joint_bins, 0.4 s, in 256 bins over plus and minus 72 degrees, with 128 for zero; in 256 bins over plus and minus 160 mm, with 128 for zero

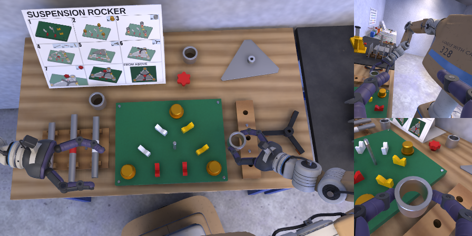R joints -9 83 -56 128 23 -15 140, 321 -312 118, 71 41 -57, 50 -86 1, 47, tips 0 -32 146, 0 32 146. L joints 96 38 -123 84 38 72 -150, 346 83 395, -49 -87 -7, -83 45 33, 72, tips 0 45 146, 0 -44 147. Torso joints 633. Base. Camera 175 -52 1159, 26 -10 -96, -36 -93 0

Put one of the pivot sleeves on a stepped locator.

131 117 127 130 111 131 112 66 128 128 128 128 128 128 128 128 128 128 128 128 128 147 128 128 128 128 128 128 128 128 128 128
